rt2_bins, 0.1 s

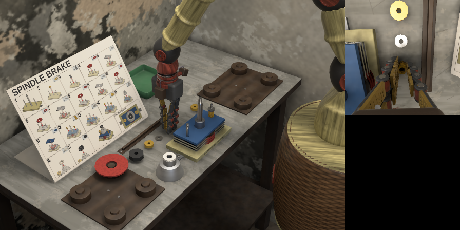R 557 -134 26, 0 0 -100, 91 -41 0, 15. Base. Camera 223 1225 1072, 19 -79 -58, -97 -22 -1

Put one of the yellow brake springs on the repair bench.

0 128 128 128 128 128 128 198 128 128 128
